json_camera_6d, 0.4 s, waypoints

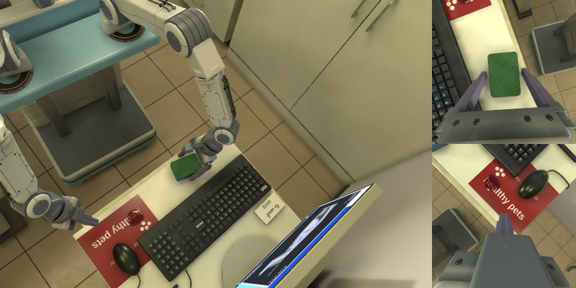R -356 227 977, 26 40 88, -14 92 -38, 0. L -98 75 1130, -52 47 71, -43 -87 25, 80. Camera 1110, 16 -35 -92
{"right": {"position": [-0.356, 0.227, 0.977], "rotation": [0.954, 0.024, -0.300, -0.142, 0.915, -0.377], "gripper": 0.000}, "left": {"position": [-0.098, 0.075, 1.130], "rotation": [-0.734, 0.176, -0.656, -0.431, -0.867, 0.249], "gripper": 0.080}}

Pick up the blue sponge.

{"right": {"position": [-0.356, 0.227, 0.977], "rotation": [0.954, 0.024, -0.299, -0.141, 0.916, -0.377], "gripper": 0.000}, "left": {"position": [-0.098, 0.075, 1.132], "rotation": [-0.730, 0.187, -0.657, -0.444, -0.861, 0.248], "gripper": 0.080}}
